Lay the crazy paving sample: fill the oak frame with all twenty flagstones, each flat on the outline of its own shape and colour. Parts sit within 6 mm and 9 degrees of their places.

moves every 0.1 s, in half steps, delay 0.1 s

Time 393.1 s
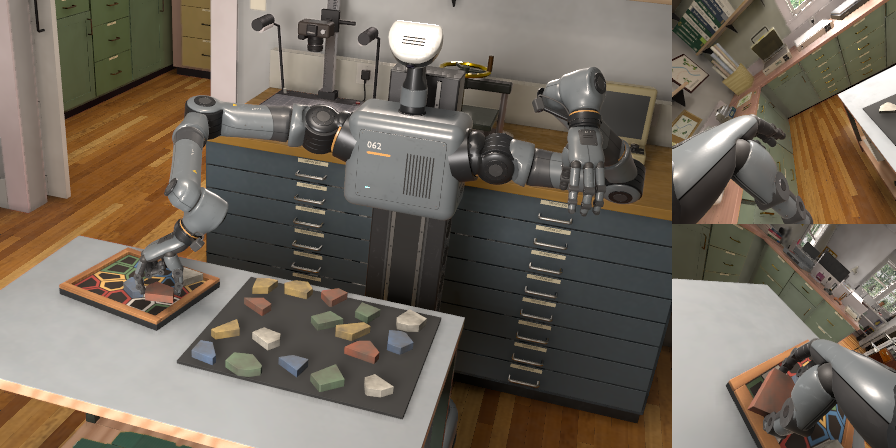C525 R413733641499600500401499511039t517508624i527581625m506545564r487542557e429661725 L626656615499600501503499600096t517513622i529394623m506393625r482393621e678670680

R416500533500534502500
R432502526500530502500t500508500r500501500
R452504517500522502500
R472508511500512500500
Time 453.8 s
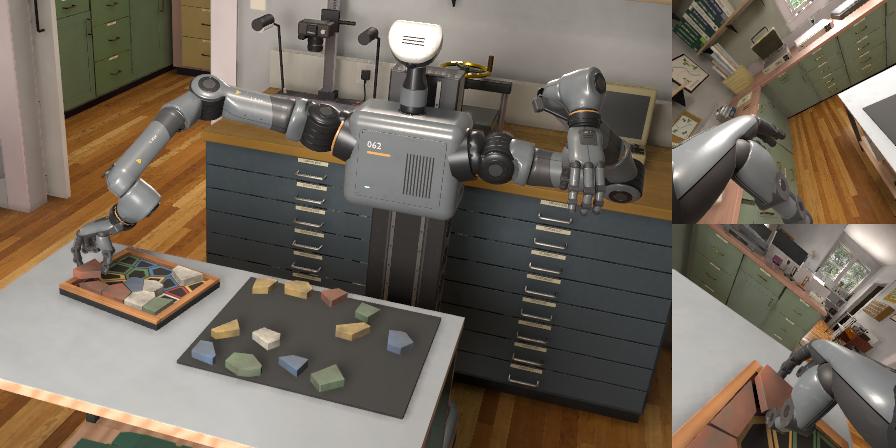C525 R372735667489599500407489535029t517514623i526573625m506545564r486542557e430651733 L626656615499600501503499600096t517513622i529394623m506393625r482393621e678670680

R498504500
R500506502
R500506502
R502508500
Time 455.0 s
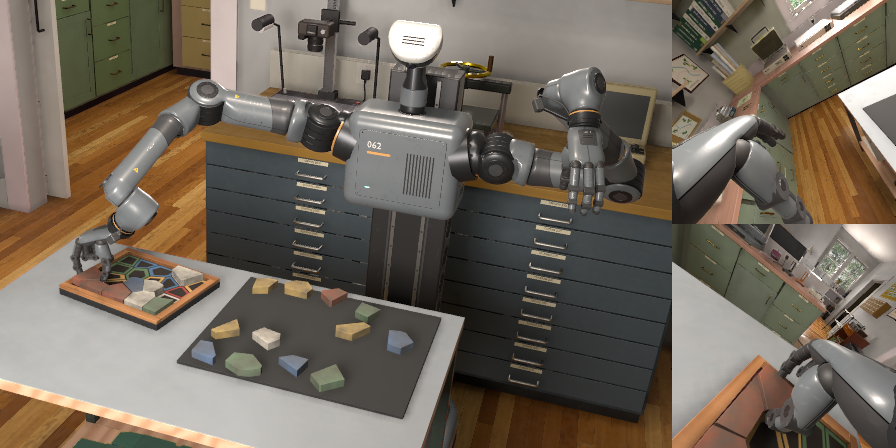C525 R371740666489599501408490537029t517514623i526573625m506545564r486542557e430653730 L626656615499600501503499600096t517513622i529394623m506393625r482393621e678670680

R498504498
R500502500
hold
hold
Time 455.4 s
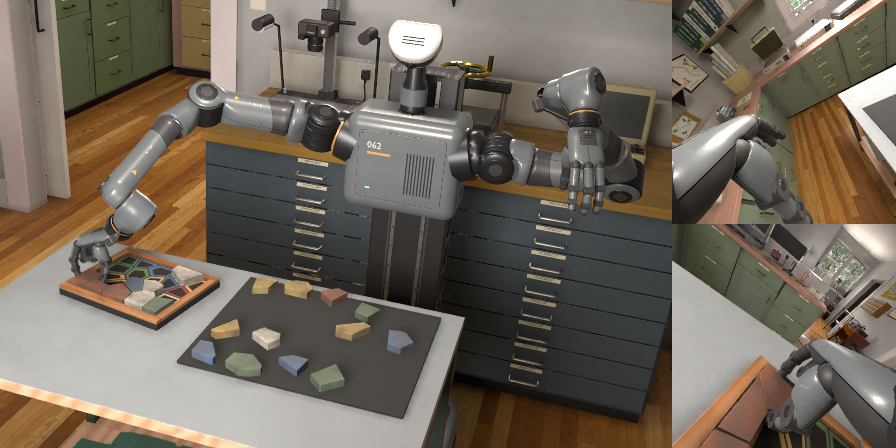C525 R371741666490599501408490537029t517514623i526573625m506545564r486542557e430653729 L626656615499600501503499600096t517513622i529394623m506393625r482393621e678670680

Rt501504500i500496499
R500498500t501500500i500499500
Rt500499500i500501500
R500498500t500498500i500502500
R500492500t500498500i500502500
R500486500t500497500i500503500
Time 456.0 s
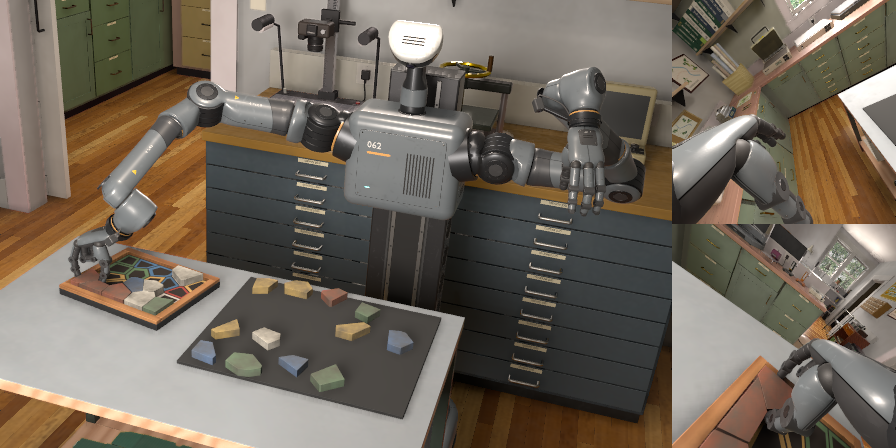C525 R371741666490599501408490537031t517512623i526574625m506545564r486542557e430653729 L626656615499600501503499600096t517513622i529394623m506393625r482393621e678670680

R500478500t500497500i501507500m500499504r500499504
R502472500t500499500m500500506r500499505
R508472500502498500500t500502500i500504500m500500506r500499505
R517474497502496500500t500502500m500500506r500499505
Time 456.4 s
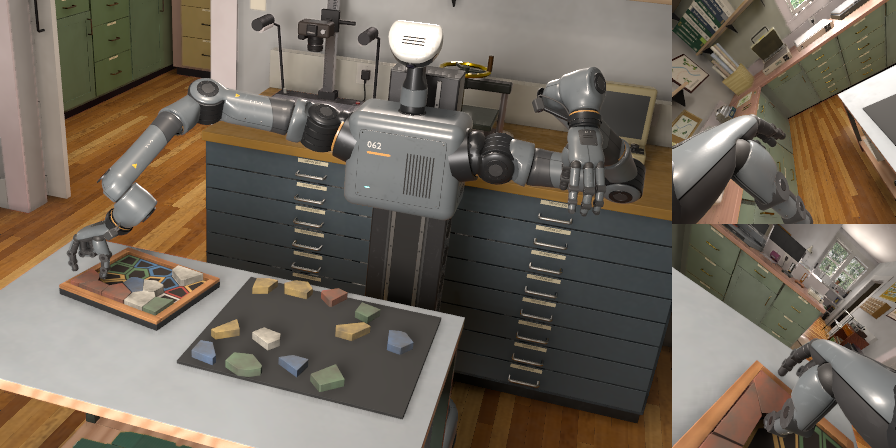C525 R371736666489599501408490537037t517509623i527581625m506544567r487541560e430652731 L626656615499600501503499600096t517513622i529394623m506393625r482393621e678670680

R540482495500492500500m500499505r500499505
R564490494498488500500
R591498491500482498500m500500502
R610500488501478496500
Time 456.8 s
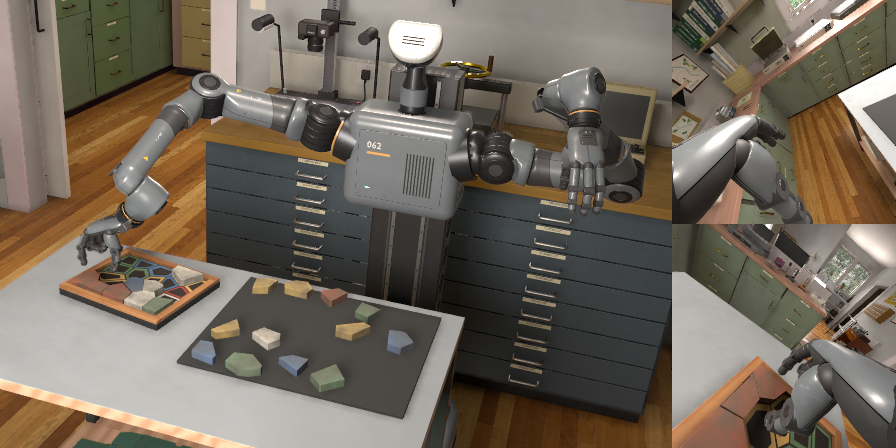C525 R379732665489599500406490532035t517511623i527582625m506544574r487540566e431649735 L626656615499600501503499600096t517513622i529394623m506393625r482393621e678670680

R623500486501476496500
R627500485500474498500
R631502486500474498500
R629500485503476496500e501492486
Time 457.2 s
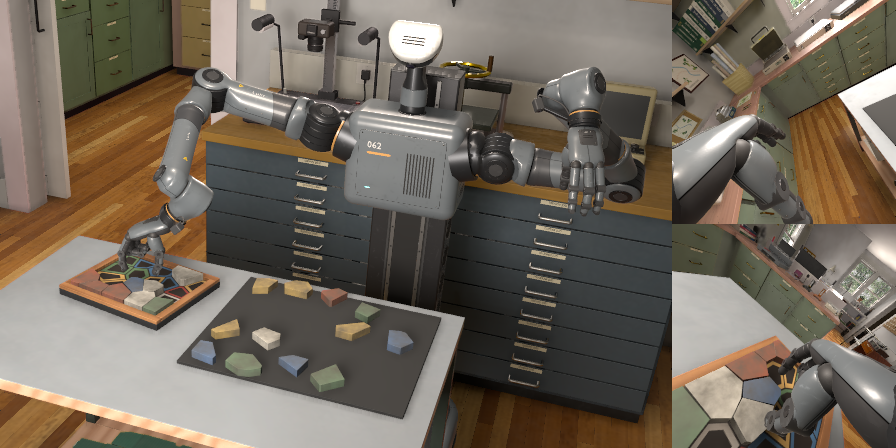C525 R401732662491600499402491517035t517511623i527582625m506544575r487540566e432647739 L626656615499600501503499600096t517513622i529394623m506393625r482393621e678670680

R629500483503474496500
R627500483501474496500
R629502485501474496500
R627500485503474496500
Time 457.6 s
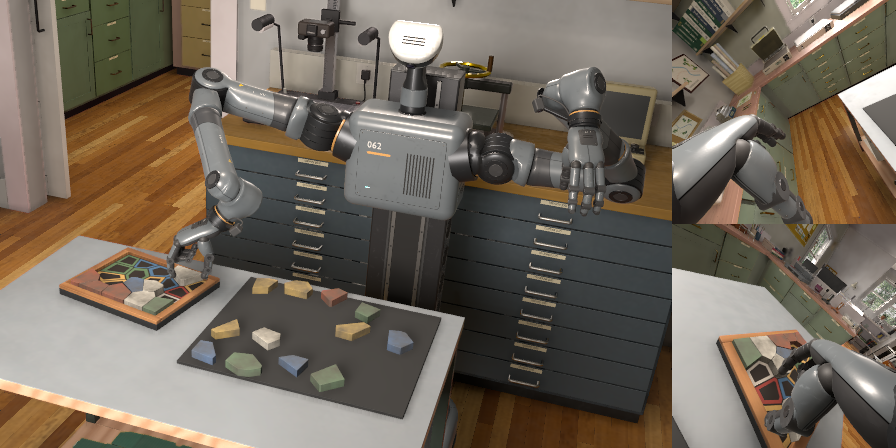C525 R433732658492600498400492495035t517511623i527582625m506544575r487540566e431647735 L626656615499600501503499600096t517513622i529394623m506393625r482393621e678670680

R629500485503474496500
R629500485500474498500e510504416
R629502485500474498500
R627502485503476496500
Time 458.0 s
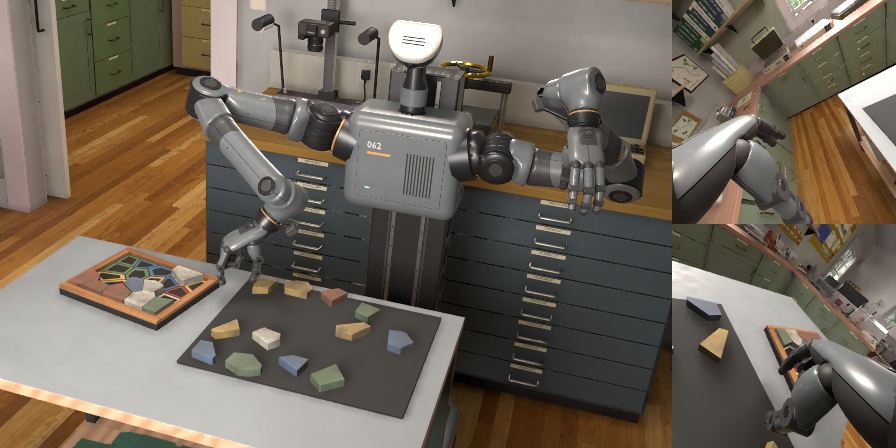C525 R461732655494600497403494475035t517511623i527582625m506544575r487540566e432648720 L626656615499600501503499600096t517513622i529394623m506393625r482393621e678670680

R627500485503476496500
R629500485500474498500
R631500486500474498500
R629500485503474496500
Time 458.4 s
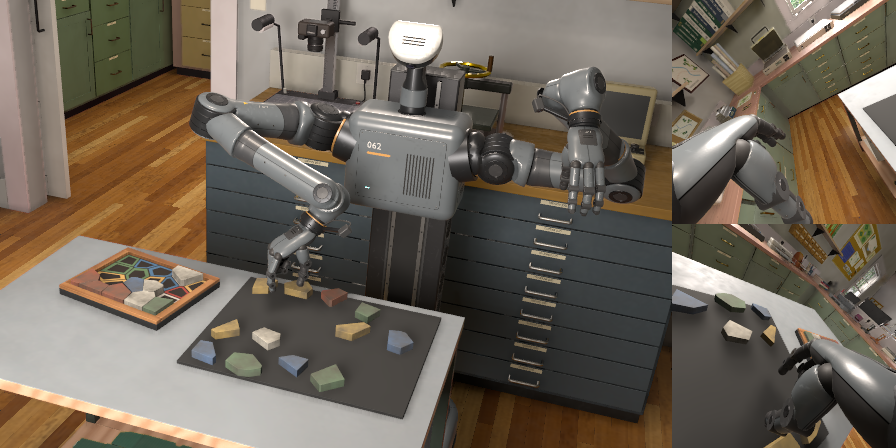C525 R489732652495600497410495457035t517511623i527582625m506544575r487540566e439652696 L626656615499600501503499600096t517513622i529394623m506393625r482393621e678670680

R627500485503474496500
R621500486500476498500e587500417
R606502489500478498500e590484431
R585506491502482498500e570492452
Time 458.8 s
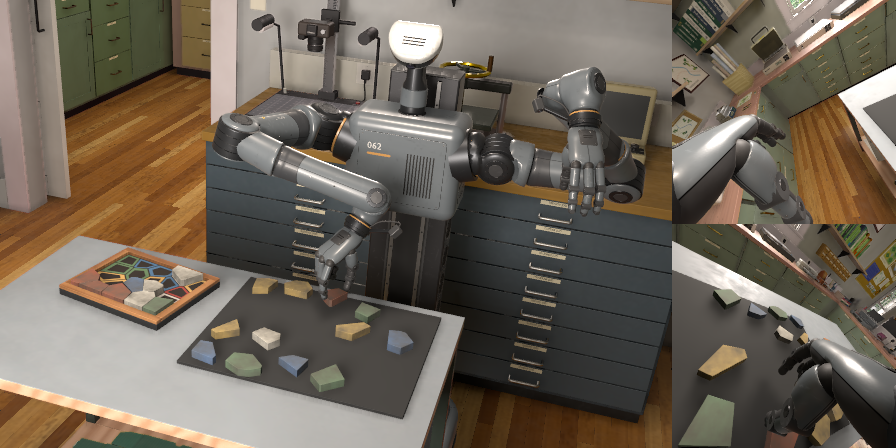C525 R517733648497600498419496441035t517511623i527582625m506544575r487540566e456655675 L626656615499600501503499600096t517513622i529394623m506393625r482393621e678670680

R560512495500488498500
R537516497500492498500
R516518499
R504516501
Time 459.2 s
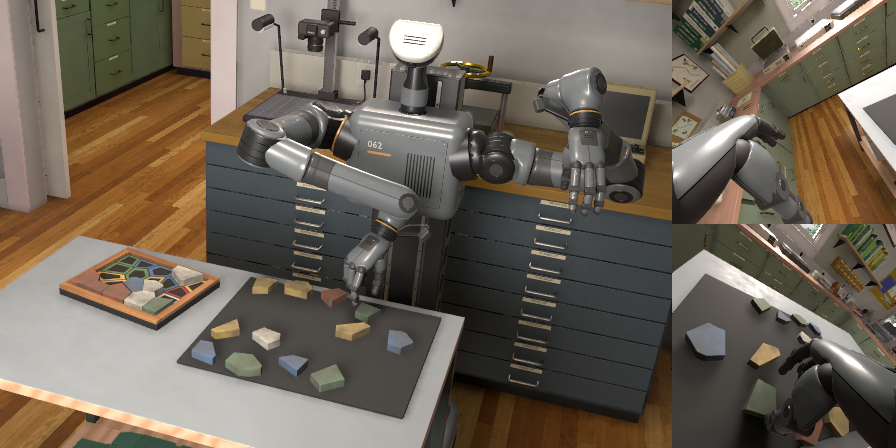C525 R530734647497600499425497433035t517511623i527582625m506544575r487540566e469655667 L626656615499600501503499600096t517513622i529394623m506393625r482393621e678670681

R500512500
R500506500
R500502500
hold
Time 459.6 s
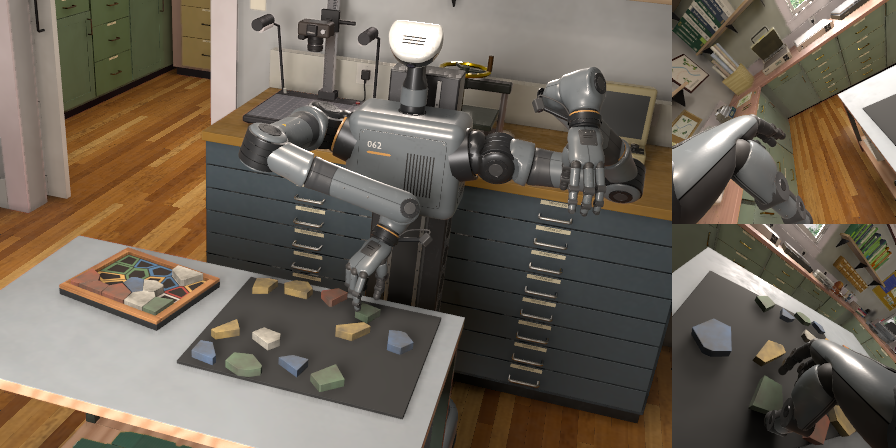C525 R531738647498600499426498433035t517511623i527582625m506544575r487540566e469657666 L626656615499600501503499600096t517513622i529394623m506393625r482393621e678670681

hold
R498506500t500502500i500498499
R496514499t500506500i499494499m500500498r500500498
R498520502t500502500i500498500m500500501r500500501
R500522502t500499500i500501500m500500501r500500501
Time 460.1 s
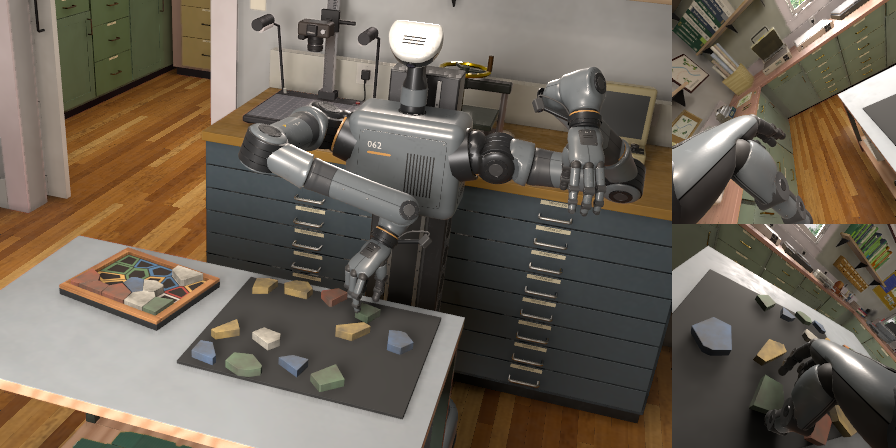C525 R531739646498600499426498433032t517513623i526579625m506544574r487540566e469658666 L626656615499600501503499600096t517513622i529394623m506393625r482393621e678670680

R500518500i500503500
R498512500
R498506500
R500502500
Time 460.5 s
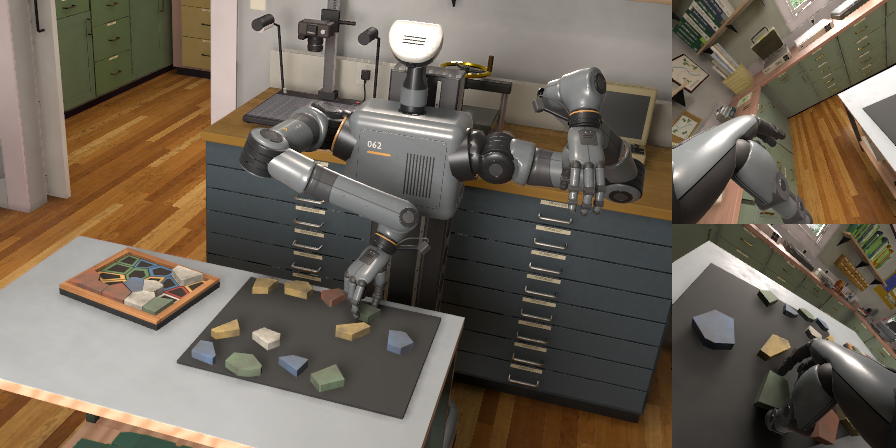C525 R531743647498600499426498433033t517512623i527580625m506544575r487540567e470660666 L626656615499600501503499600096t517513622i529394623m506393625r482393621e678670680

hold
hold
Rt500503500i500497500
Rt500506500i499495500
hold
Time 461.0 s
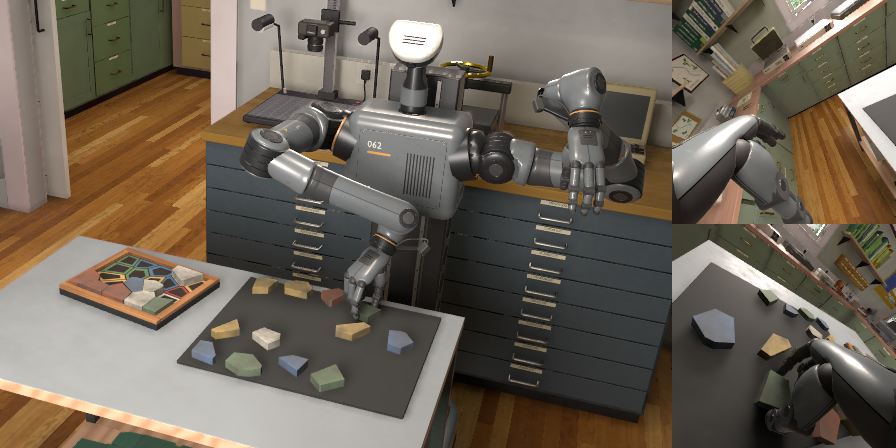C525 R531743647498600499426498433032t517513624i526579625m506544575r487540567e470660666 L626656615499600501503499600096t517513622i529394623m506393625r482393621e678670681

Rt500504500i500495500
Rt500499500i500496500
Rt500502500i500498500m500500499
Rt501506499i500495499m500500497r500500497
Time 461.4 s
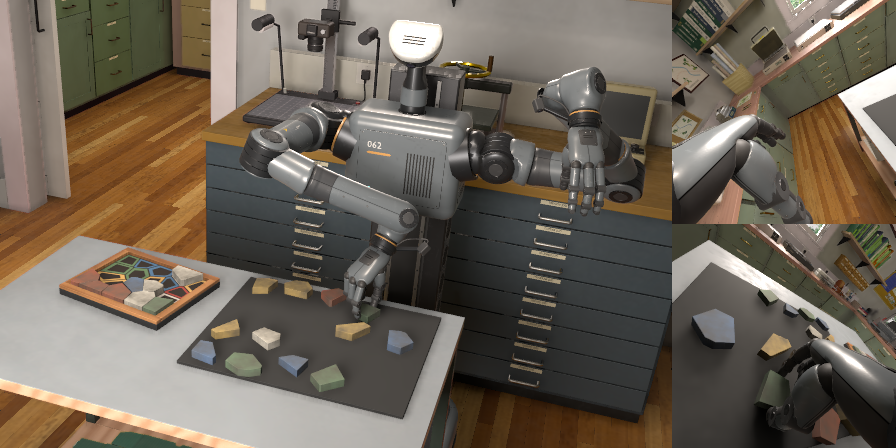C525 R531743647498600499426498433027t517516624i526575625m506544575r487540567e470660666 L626656615499600501503499600096t517513622i529394623m506393625r482393621e678670681

Rt501509499i500494499
R500498500t501509499i500493499m500500497r500500497
R500492500m500500497r500500497
R500482500i500492499m500500497r500500497
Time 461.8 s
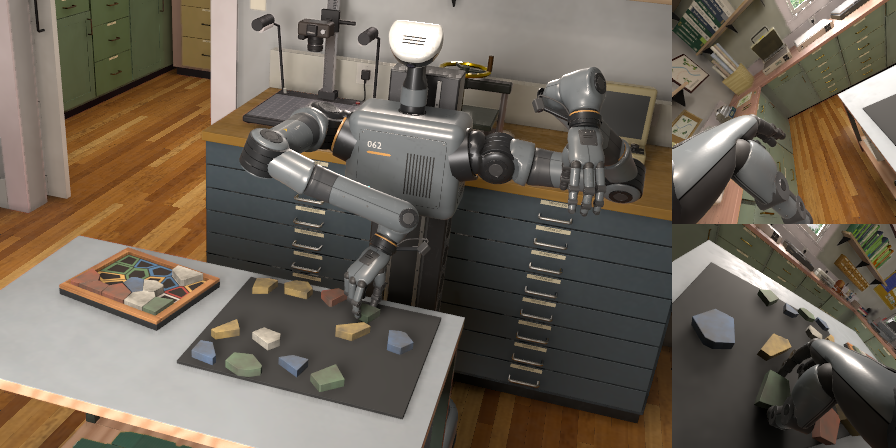C525 R531743647498600499426498433025t517518623i526575625m506544572r487540564e470660666 L626656615499600501503499600096t517513622i529394623m506393625r482393621e678670681

R500470500m500500497r500500497
R498462502m500500497r500500497
R496462501500502500500
R491466502500506500500m500500497r500501497
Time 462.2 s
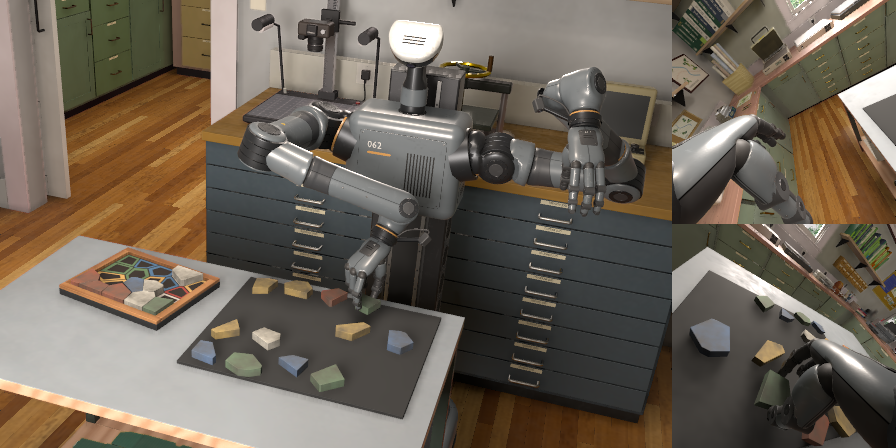C525 R531736647498600499426498433025t516518623i526574625m506544568r487540560e469657667 L626656615499600501503499600096t517513622i529394623m506393625r482393621e678670681

R474476507500516500500e490476510
R457488514500526500500m500500497e483466515
R433494522498538502500m500501498r500501499e482458521
R416498527500548502500e464470530
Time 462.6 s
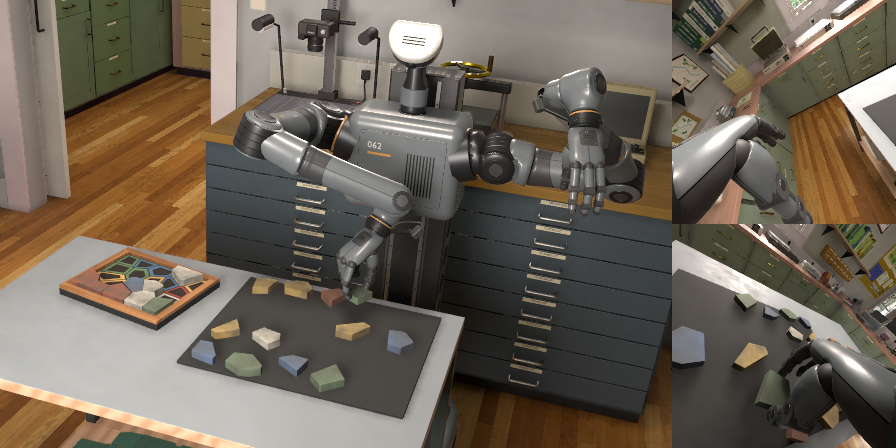C525 R526732648498600499419498442025t516518623i526574625m506544565r487541557e466651669 L626656615499600501503499600096t517513622i529394623m506393625r482393621e678670680

R407500529500554502500e459476535
R403500531500556502500e453476542
R403500531500556502500e446486549
R403500531502558502500e443498554
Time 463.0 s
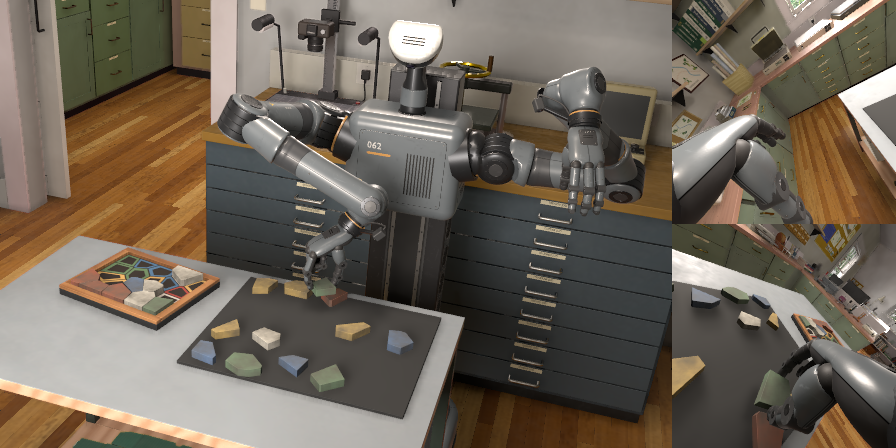C525 R506732655496600498403496477026t516518623i526574625m506545564r487542557e457645677 L626656615499600501503499600096t517513622i529394623m506393625r482393621e678670680

R401500530501558504500
R401500530501558504500
R401500530501558504500
R400500532502558502500
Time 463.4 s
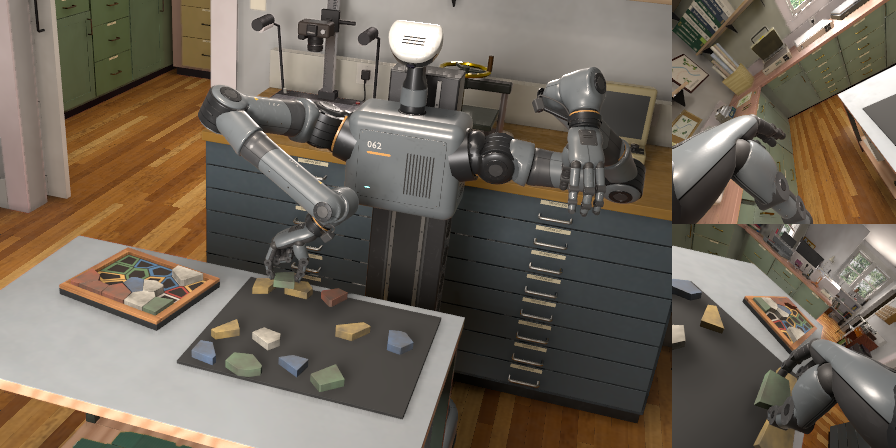C525 R482732662494600501404494526026t516518623i526574625m506545564r487542557e445644691 L626656615499600501503499600096t517513622i529394623m506393625r482393621e678670680

R403500531502556502500
R403500531501556504500
R401500530501558504500
R401498530502558502500
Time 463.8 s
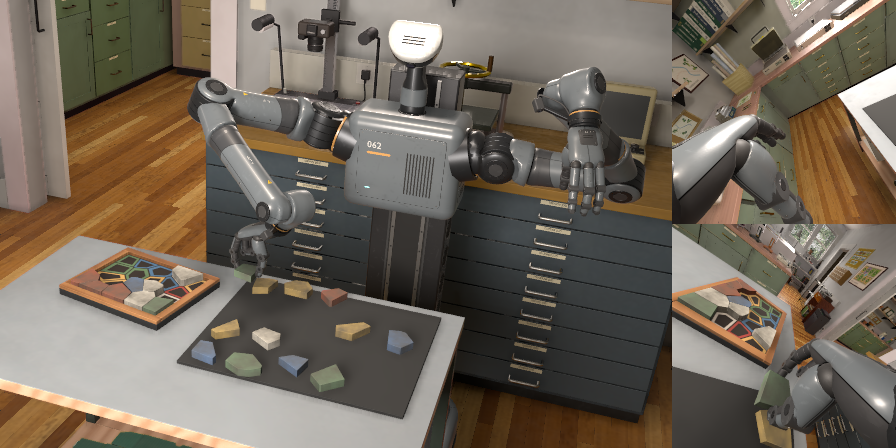C525 R460732669494600504424493564026t516518623i526574625m506545564r487542557e436645708 L626656615499600501503499600096t517513622i529394623m506393625r482393621e678670680

R403498531502556502500
R403500531502556502500e490502551
R401500530502558502500e494500542
R401498528502558502500
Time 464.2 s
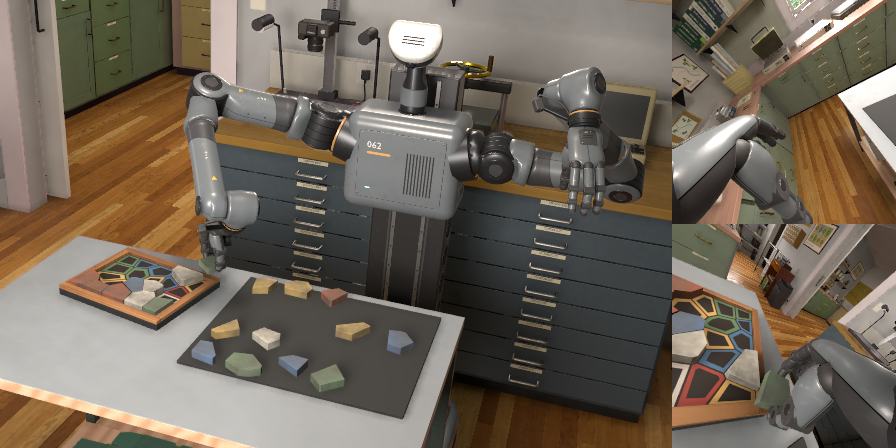C525 R442732676496600507453491588026t516518623i526574625m506545564r487542557e432646722 L626656615499600501503499600096t517513622i529394623m506393625r482393621e678670680

R403500531502556502500
R403500531502556502500
R400498532504558503500
R403498531504556501500
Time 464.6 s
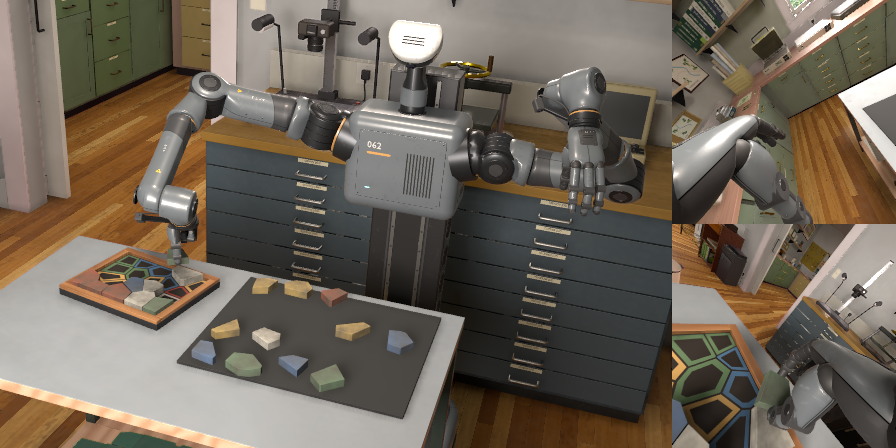C525 R417732683499599511501489599026t516518623i526574625m506545564r487542557e431648728 L626656615499600501503499600096t517513622i529394623m506393625r482393621e678670680

R405500529502554500500
R407500529502552502500
R418500527502544502500
R433502522500538502500
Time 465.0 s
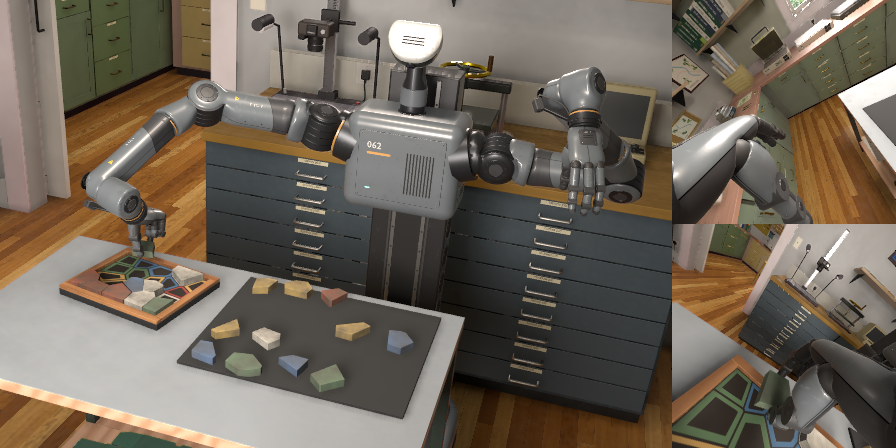C525 R400732689504599512537488592026t516518623i526574625m506545564r487542557e430652726 L626656615499600501503499600096t517513622i529394623m506393625r482393621e678670680

R453506514500526502500
R472508509500516502500
R487508504500508502500
R496506501
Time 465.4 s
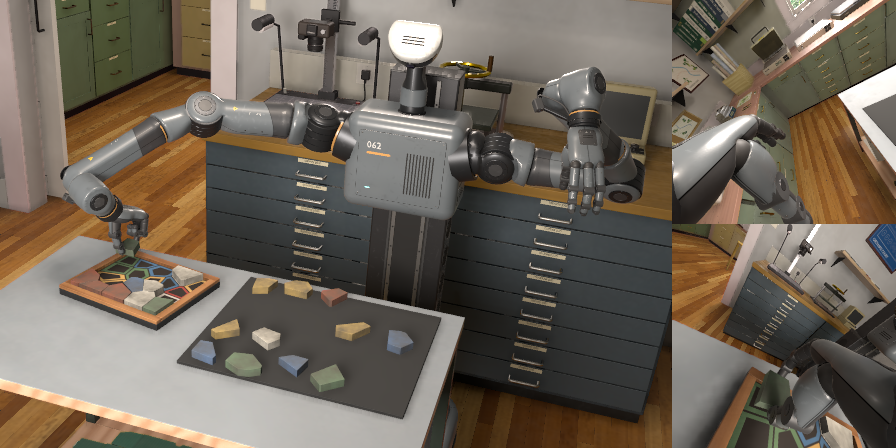C525 R388734692506599511556488582026t516518623i526574625m506545564r487542557e430658722 L626656615499600501503499600096t517513622i529394623m506393625r482393621e678670680

R500504502502500500500
R500502500
R500502500500500500500
R500500500
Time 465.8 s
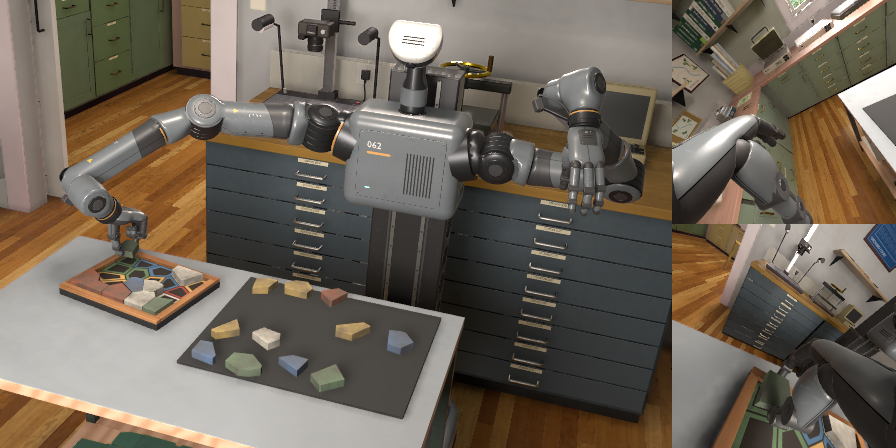C525 R388735692506599512557487581026t516518623i526574625m506545564r487542557e430659721 L626656615499600501503499600096t517513622i529394623m506393625r482393621e678670680

hold
hold
hold
R500498500495506493500
R502498502492510488500
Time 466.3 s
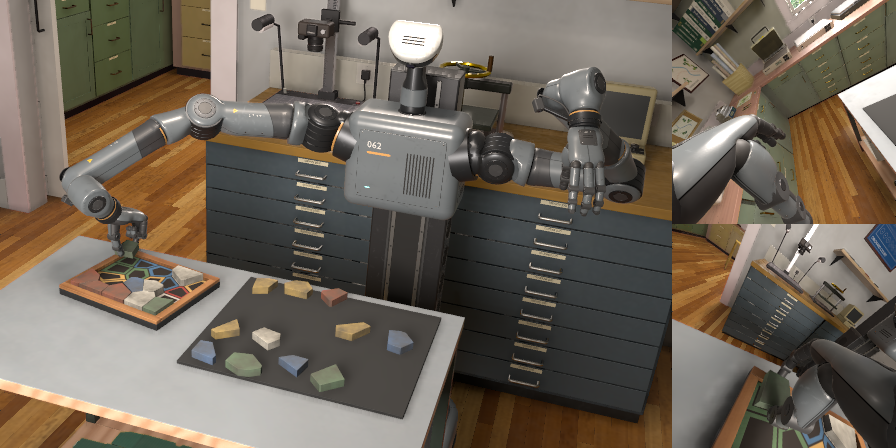C525 R388735692507599511557487581026t516518623i526574625m506545564r487542557e430659721 L626656615499600501503499600096t517513622i529394623m506393625r482393621e678670680

R502502502
R500502500
R500504498
R500506500
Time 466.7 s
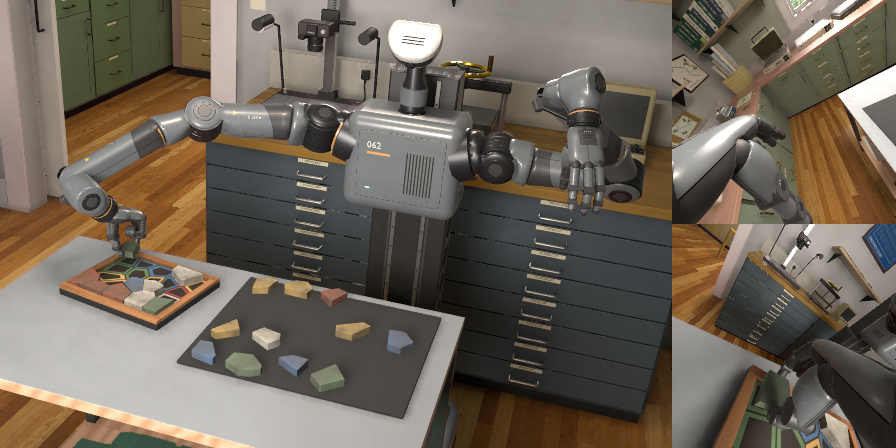C525 R388735693512599507559487579026t516518623i526574625m506545564r487542557e430661721 L626656615499600501503499600096t517513622i529394623m506393625r482393621e678670680

R500508500
R500510500
R500510500
R500508500
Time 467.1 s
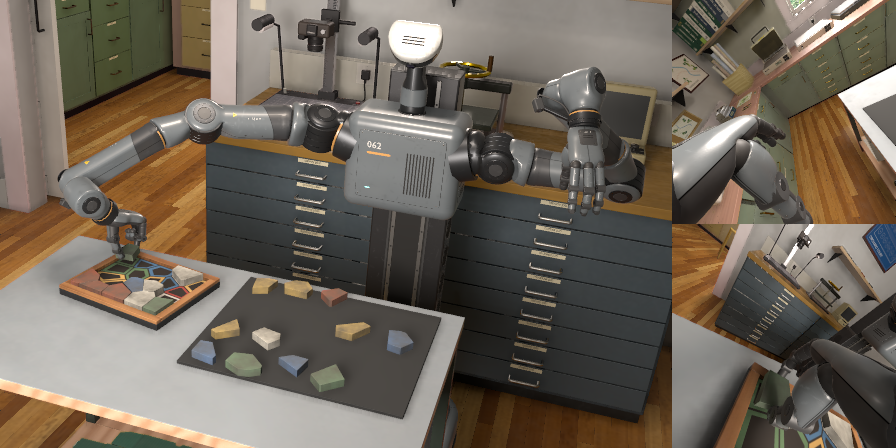C525 R388737693512599508559487579026t516518623i526574625m506545564r487542557e430662720 L626656615499600501503499600096t517513622i529394623m506393625r482393621e678670680

R500508500
R500508500
R499508504
R499508506
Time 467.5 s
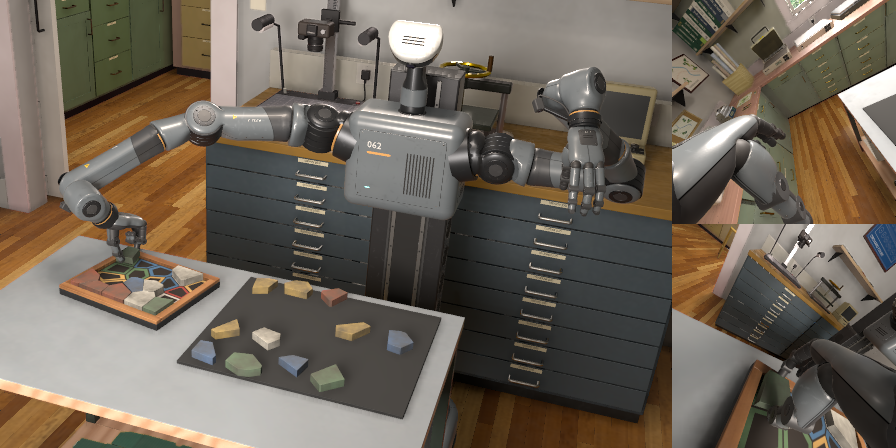C525 R388739693512599507559487579026t516518623i526574625m506545564r487542557e430663720 L626656615499600501503499600096t517513622i529394623m506393625r482393621e678670680

R501506506
R502504502
hold
hold
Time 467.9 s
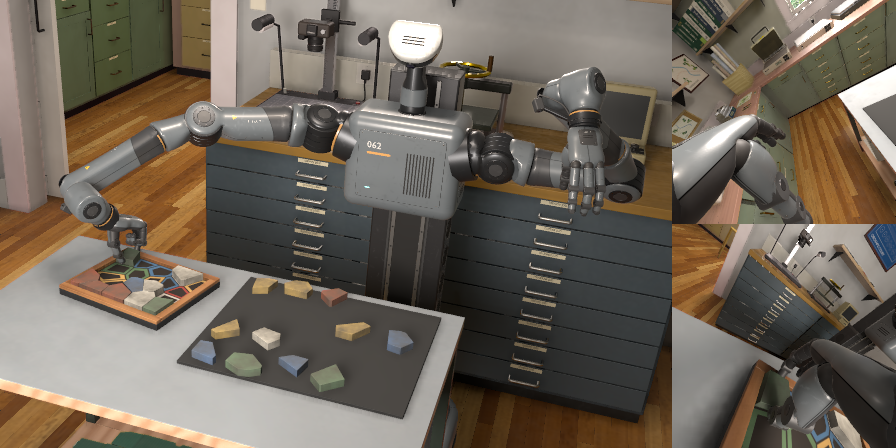C525 R388741693511599508559487579026t516518623i526574625m506545564r487542557e430663720 L626656615499600501503499600096t517513622i529394623m506393625r482393621e678670680

hold
Rt501504500i500496500
R500498500t501500500i500499500
Rt500499500i500501500
R500498500t500499500i500502500
R500492500t500498500i500502500
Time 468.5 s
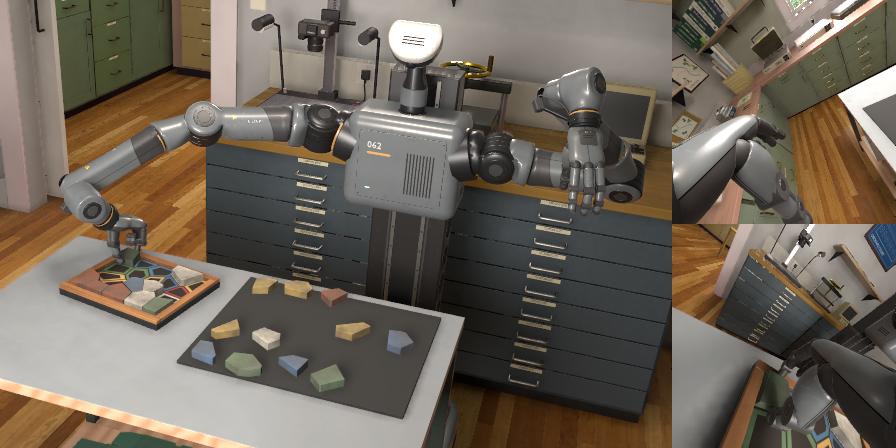C525 R388741693511599508559487579028t516516624i526575625m506545564r487542557e430663720 L626656615499600501503499600096t517513622i529394623m506393625r482393621e678670680

R500486500t500497500i500503500
R500478500t500494500i500506500m500499504r500499504e500484500
R500474500m500500506r500498506
R505472497500496500500m500500506r500498506
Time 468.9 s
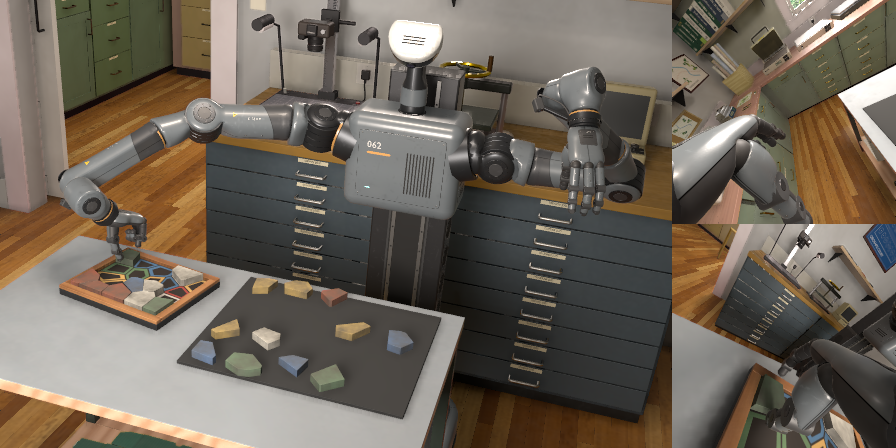C525 R388737693511599508559487579034t516512624i527580625m506544566r487541559e430661720 L626656615499600501503499600096t517513622i529394623m506393625r482393621e678670680

R510474492500492500500m500500506r500499505
R522482478500480500500t501500500m500499505r500500504
R540492463500468500500m500499504
R557498446498456500500
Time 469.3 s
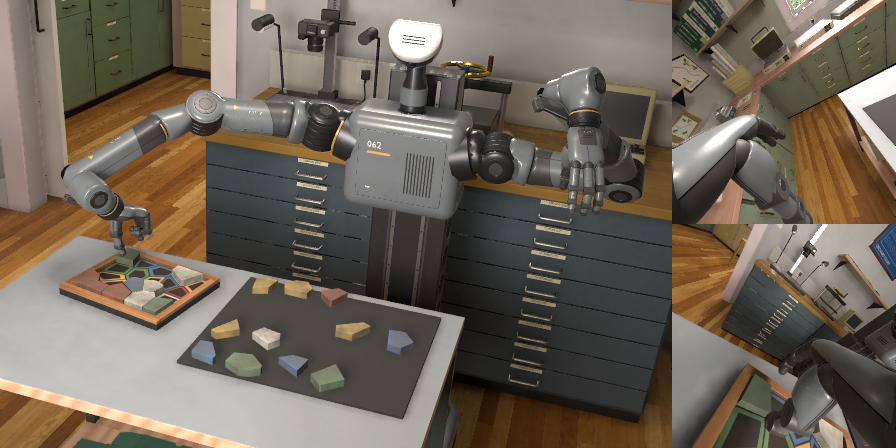C525 R391733691511599508553487584037t516510624i527582625m506544573r487540565e430657722 L626656615499600501503499600096t517513622i529394623m506393625r482393621e678670680

R569500434498446500500m500500501r500500501
R577500427498440502500
R579500425498438502500
R579500425498436500500e513480462
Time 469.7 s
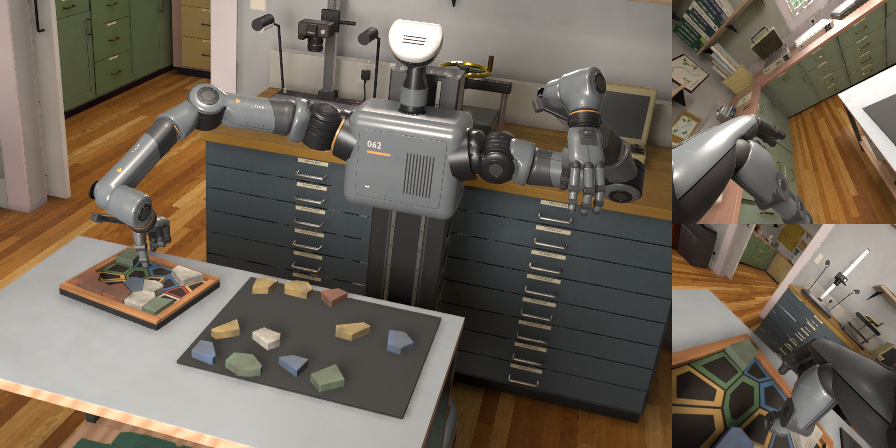C525 R407732676505599510512489599036t517510624i527582625m506544575r487540567e431652719 L626656615499600501503499600096t517513622i529394623m506393625r482393621e678670681

R577500425498436500500
R577498427498438500500
R579500427498438500500
R578500429498438500500
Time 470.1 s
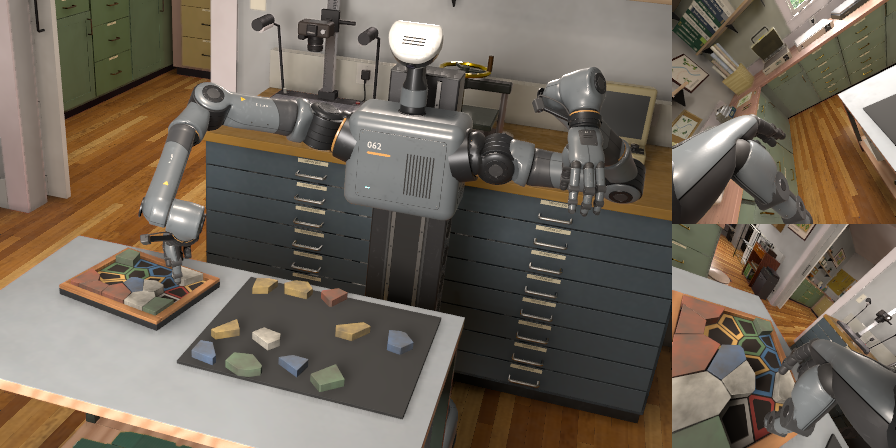C525 R423732659500599510464490593036t517510624i527582625m506544575r487540567e434649710 L626656615499600501502499600096t517513622i529394623m506393625r482393621e678670680

R579500427496436499500
R577500425496436499500
R577500427498438498500
R579500427498438498500e532488451
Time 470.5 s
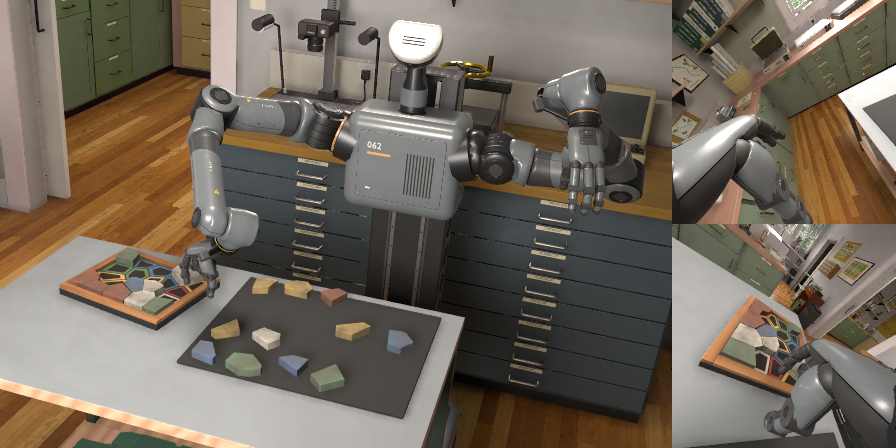C525 R440732643496600507425492566036t517510624i527582625m506544575r487540567e439647699 L626656615499600501503499600096t517513622i529394623m506393625r482393621e678670680

R579500427496436497500e533488453
R576500429496438497500e532490459
R576500429496436497500
R574498428498438498500
